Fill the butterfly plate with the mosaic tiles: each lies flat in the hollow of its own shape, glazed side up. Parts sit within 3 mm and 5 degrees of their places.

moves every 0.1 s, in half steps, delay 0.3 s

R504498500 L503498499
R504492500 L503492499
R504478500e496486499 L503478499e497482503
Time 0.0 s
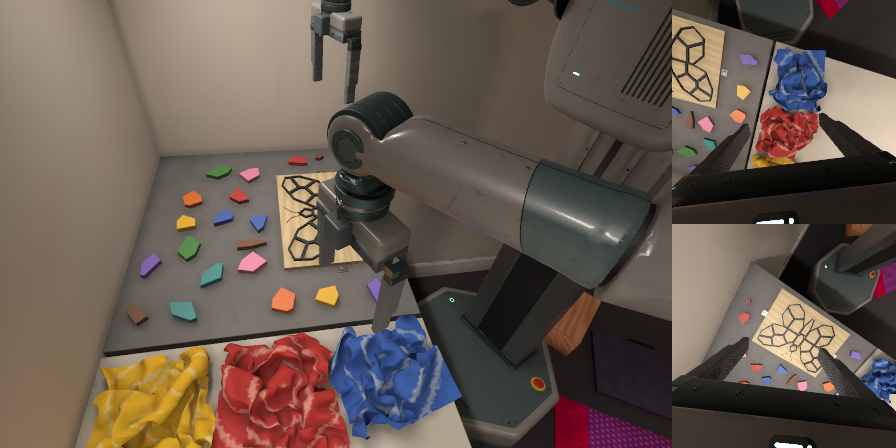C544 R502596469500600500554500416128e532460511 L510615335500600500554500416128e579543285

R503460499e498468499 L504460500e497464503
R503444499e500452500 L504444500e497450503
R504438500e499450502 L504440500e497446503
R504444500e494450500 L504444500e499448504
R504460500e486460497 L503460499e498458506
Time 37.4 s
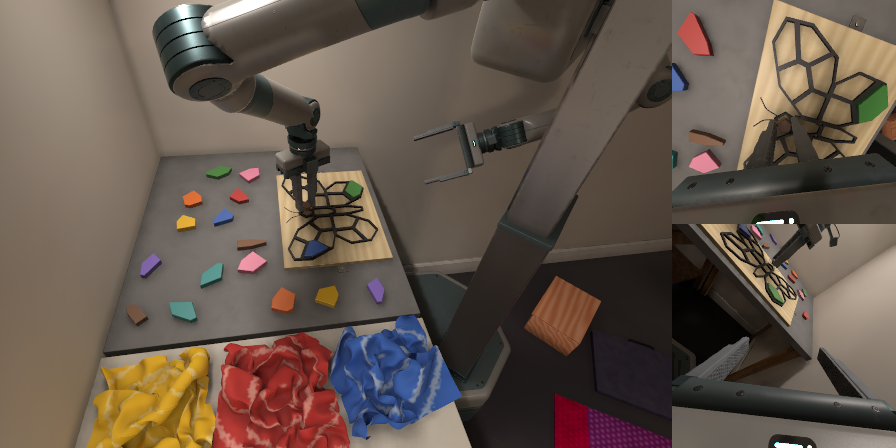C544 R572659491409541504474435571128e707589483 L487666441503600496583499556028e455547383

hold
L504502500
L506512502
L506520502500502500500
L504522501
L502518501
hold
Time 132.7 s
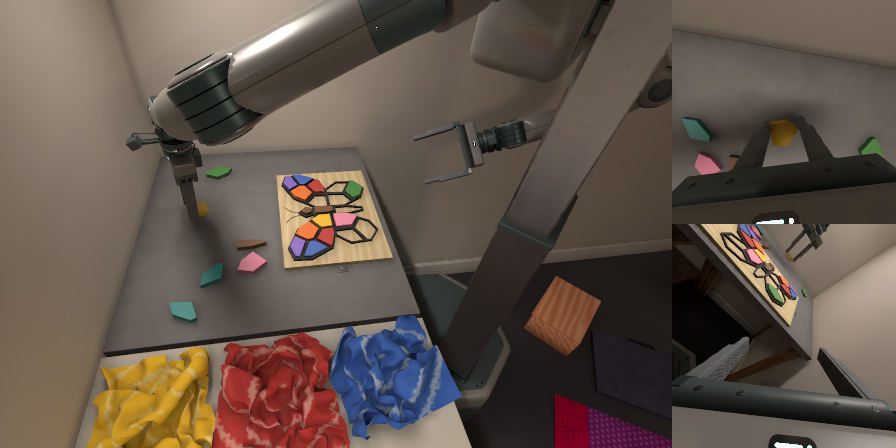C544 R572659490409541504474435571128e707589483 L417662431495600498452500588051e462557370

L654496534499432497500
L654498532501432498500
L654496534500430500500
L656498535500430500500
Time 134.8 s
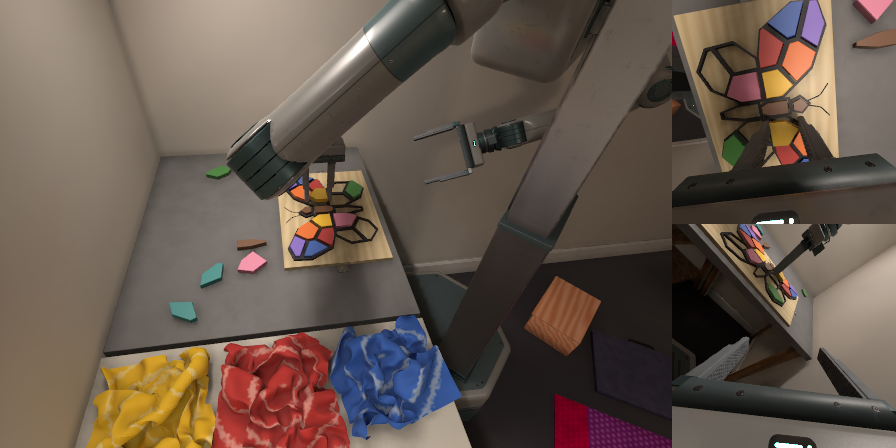C544 R572659491409541504474435571128e707589483 L495665449501600495401500485051e477581372

hold
hold
hold
L503502499500500500510
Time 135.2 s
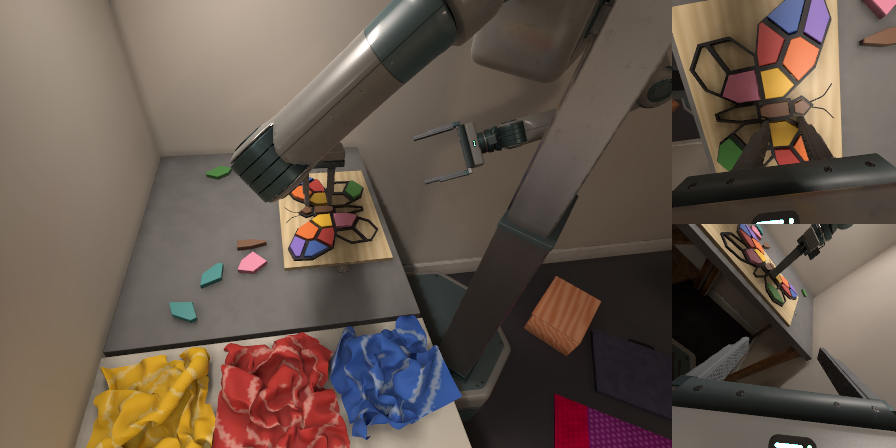C544 R572659491409541504474435571128e707589483 L495670449501600495401500484051e478582372

L503502499500500500505
hold
hold
L501498498
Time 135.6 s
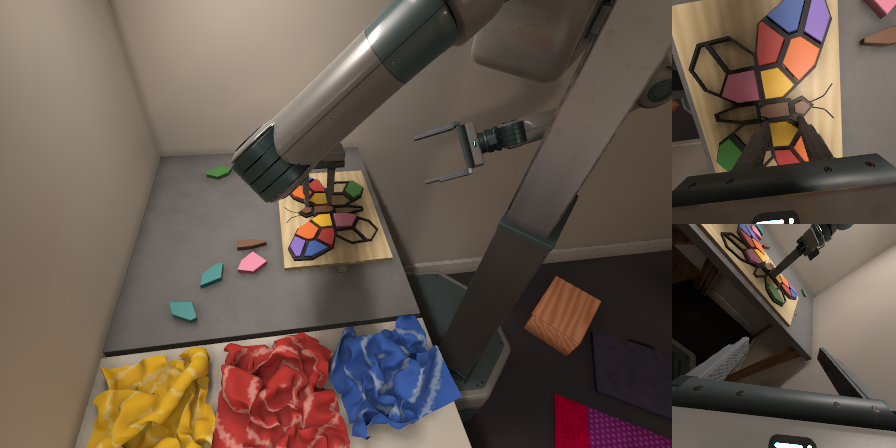C544 R572659491409541504474435571128e707589483 L495670449501600495401500484052e478582372

L501482498
L497464497
L480458484502502501500
L460464466502508501530
L431478440503512499500
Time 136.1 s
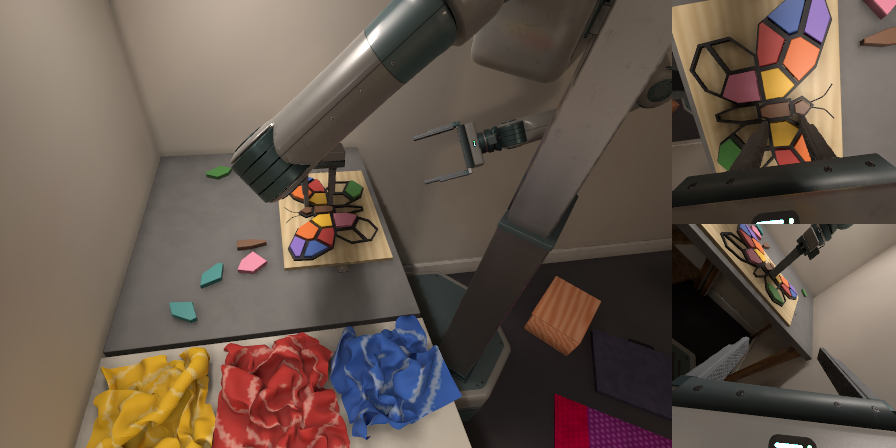C544 R572659491409541504474435571128e707589483 L495669449501600495401500484056e478582372

L408488421503516499500e478422423
L394496407504518500500e482414416
L389498403504520500500
L387498402504520501500
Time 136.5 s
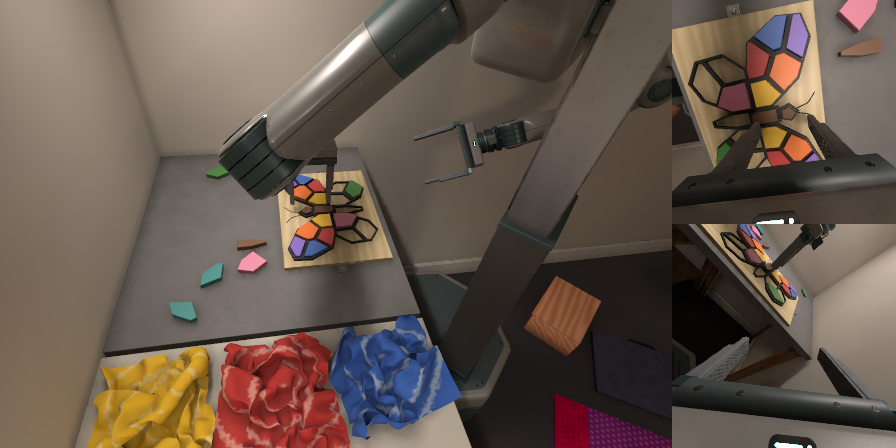C544 R572659491409541504474435571128e707589483 L488664443501600496401500488086e476576367

L388498405504520501500
L400508413504518501500
L416518428504516501500
L439526447
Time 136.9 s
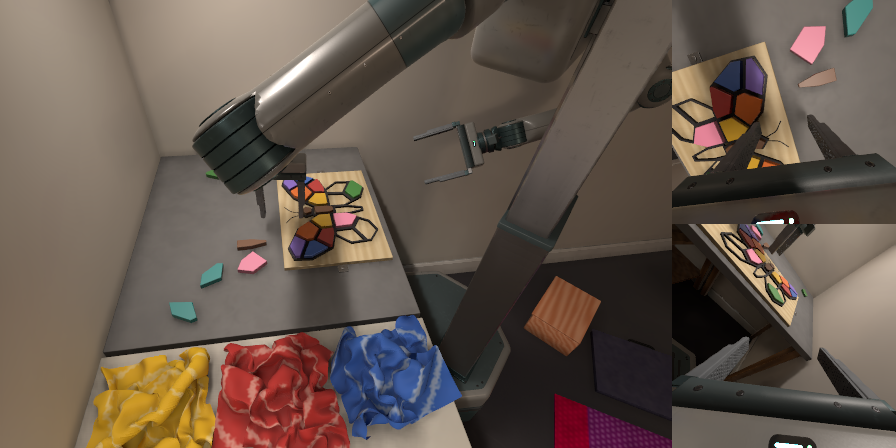C544 R572659491409541504474435571128e707589483 L470664428501600498400501499086e473563353

L460526466501508503500
L478518479
L491512490
hold
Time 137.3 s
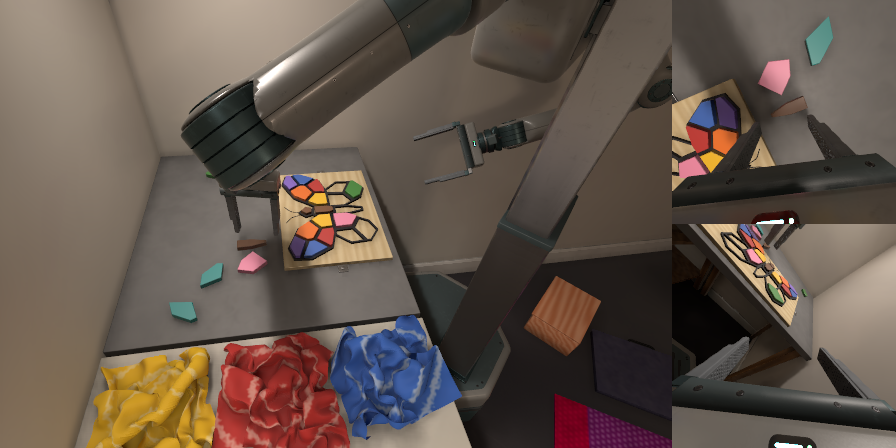C544 R572659490409541504474435571128e707589483 L457667417501600500400501508086e474556346

L503502499500500500500
hold
hold
hold
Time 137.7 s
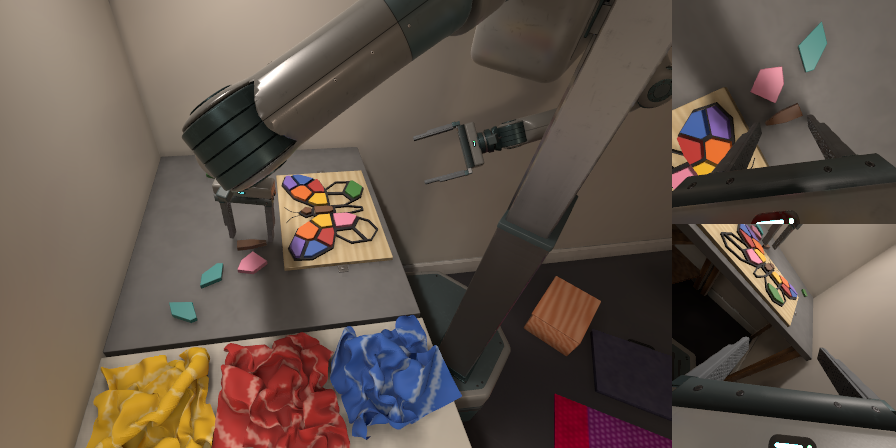C544 R572659491409541504474435571128e707589483 L455669415500600500400500509086e474556346

L502508501
L500518500500498500500
L502520501
L502516501
hold
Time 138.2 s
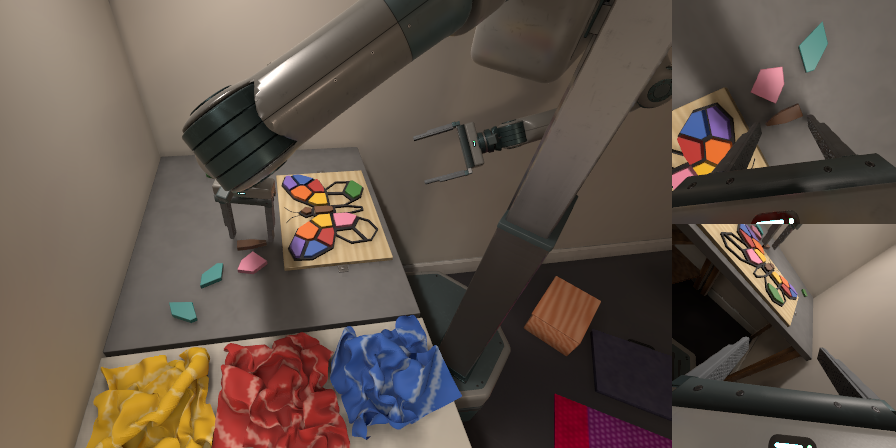C544 R572659491409541504474435571128e707589483 L455669415500600500400500509086e474556346

hold
hold
L502498501500500500482
hold
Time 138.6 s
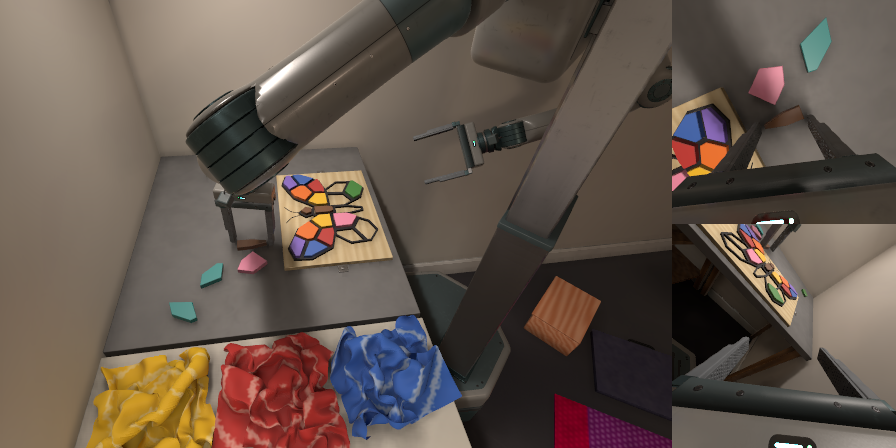C544 R572659491409541504474435571128e707589483 L455673414501600500400501508086e474558347

hold
hold
L502494501
L502476501499500502493
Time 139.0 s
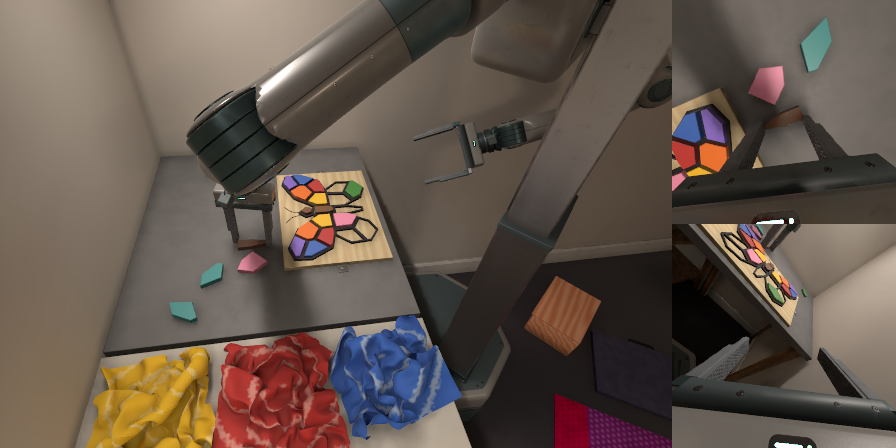C544 R572659491409541504474435571128e707589483 L455673414501600500400501508073e474558347

L506456502499500502504
L521438512
L547434524
L577450540
L600472552501502498500
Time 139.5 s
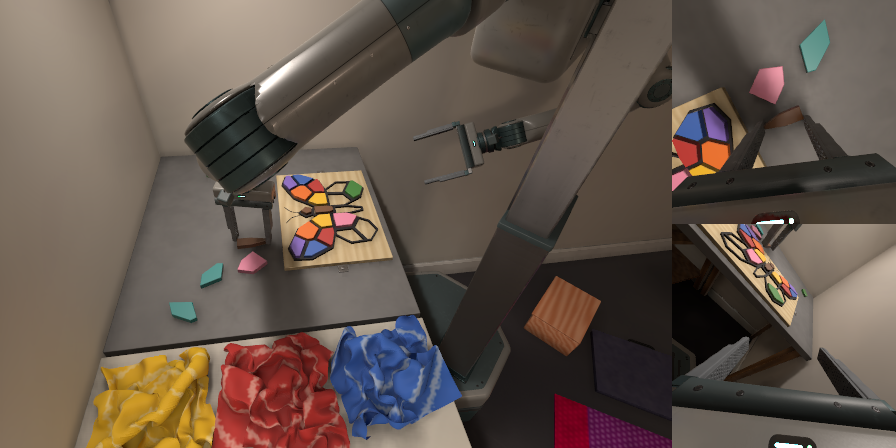C544 R572659491409541504474435571128e707589483 L455670415500600500400500508073e474557346

L616488561
L621496565e501548537
L623496565500502500500e503554544
L623496565
